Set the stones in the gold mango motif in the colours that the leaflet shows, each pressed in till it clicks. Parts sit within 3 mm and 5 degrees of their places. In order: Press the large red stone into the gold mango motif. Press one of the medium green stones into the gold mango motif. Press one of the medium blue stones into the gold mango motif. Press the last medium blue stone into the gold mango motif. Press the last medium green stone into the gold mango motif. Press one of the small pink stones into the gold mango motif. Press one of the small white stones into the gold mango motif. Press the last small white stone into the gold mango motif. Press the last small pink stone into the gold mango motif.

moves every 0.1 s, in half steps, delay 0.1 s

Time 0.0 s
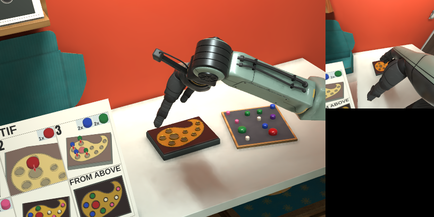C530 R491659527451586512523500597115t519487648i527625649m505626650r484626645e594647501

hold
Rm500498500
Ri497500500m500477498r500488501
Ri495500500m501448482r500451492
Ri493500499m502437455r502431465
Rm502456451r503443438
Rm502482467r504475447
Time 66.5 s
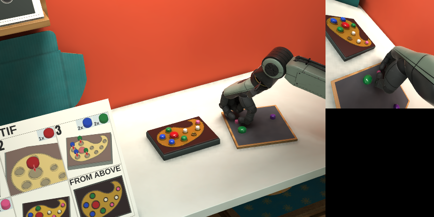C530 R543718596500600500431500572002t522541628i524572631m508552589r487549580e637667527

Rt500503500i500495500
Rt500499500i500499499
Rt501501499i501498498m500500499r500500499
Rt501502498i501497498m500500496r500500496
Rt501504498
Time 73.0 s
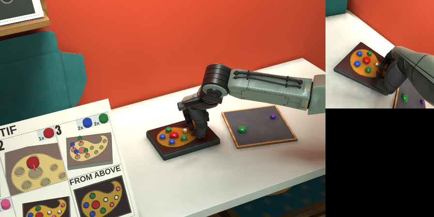C530 R510714578500600500468500595004t522540629i524573631m508553589r487548580e606655526

hold
Rt500503500i500498500
Rt500506500i500495500
Rt500506500
Rt500499500i500495500
Ri501495500
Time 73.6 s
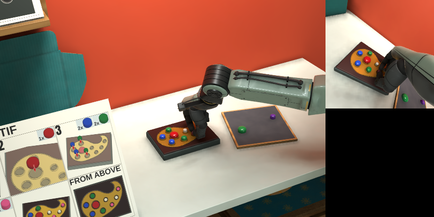C530 R510714578500600500468500595000t522543629i524569631m508553589r487548580e607655526

Rt501501499i501499499
Rt501505498i501498498m500500498r500500498
Ri500499498m500499496r500500496
Rt501505498i500498499
Ri500497499m500500496r500500496
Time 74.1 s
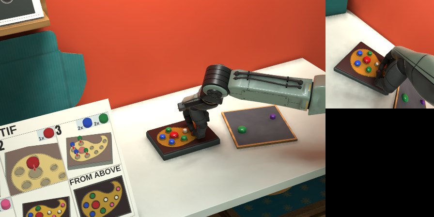C530 R510714578500600500468500595000t522543629i525567630m508552586r487549577e607655526

Rt501505498i501496499m500500496r500500497
Rt501506497i501496498m500500496r500500497
Rt501507497i501495498m500500497r500501497
R500500500i501494497m500501497r500501497
R500496500t501508497m500501497
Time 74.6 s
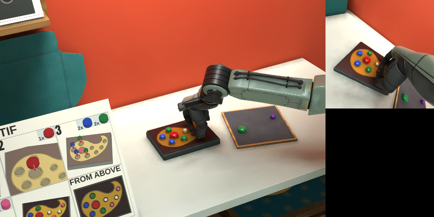C530 R510714578500600500468500595000t522543629i525567631m508552581r487549572e607655526

R500492500t501509496i501493496r500501498
Ri501492496m500501498r500501498
Rt502510495m500501498
Rr500501498
Ri502491496m500500499
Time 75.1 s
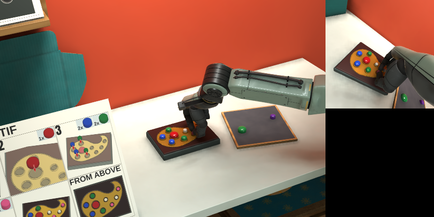C530 R510714578500600500468500595000t522543629i525567631m508554577r487551569e607655526

R500494500t501508496i501493497
R500482500t500503499i500498499r500500501
R503468496501500502500t500499500i500501499r500499501
R515456490504496505500t500495502i499506501m500499504r500498504
R524448486510494511500t500493501i499508501m500499508r500499506
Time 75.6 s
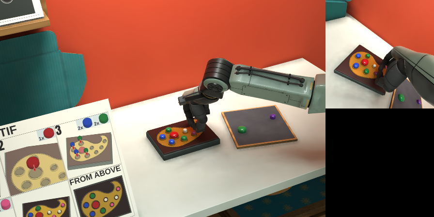C530 R510709577499600501467499594000t522545629i525566630m508554576r487551569e607655526

R531450482514490520500m500498509r500499507
R535456481518486523500t500500499i500501500m499500507r500499506
R539458479520486523500t500499499i499502499m499500505r500499505
R540460478519486526500t500495500i499505500
R542464477519486526500t500491500i499508500m500500502
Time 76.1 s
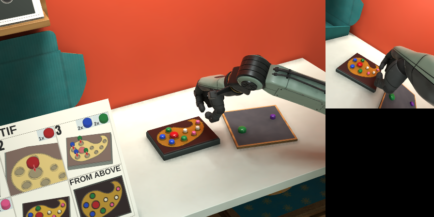C530 R519695573478596515459477588004t522540628i524573630m508552588r487548579e626665519

R544466476519486524500t500489500i499510500
R544466476519486526500t500490500i499510500
R544468476519486526500t499489503i498510502
R546470475518488523500t499491505i498509504
R543472474516490519500
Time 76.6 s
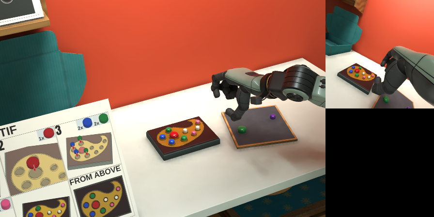C530 R530684567454584527457451576028t522523630i522589632m508552589r487548579e653671513

R526482485508494512500t499498502
R509496496503498505500i500500501
hold
hold
hold
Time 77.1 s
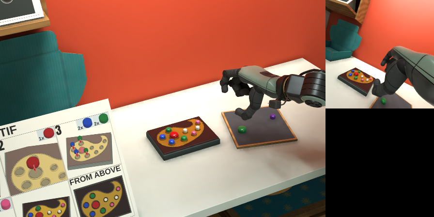C530 R534681564446579530458444571033t520520634i521593635m508552589r487548579e664671510

hold
hold
hold
hold
hold
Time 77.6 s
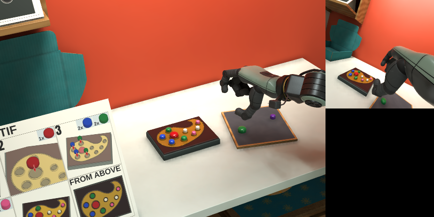C530 R534681564446579530458444571033t520520634i521593635m508552589r487548579e664671510

hold
hold
hold
hold
hold
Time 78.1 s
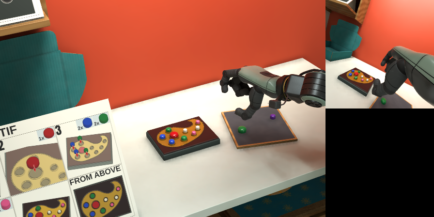C530 R534681564446579530458444571033t520520634i521593635m508552589r487548579e664671510

done
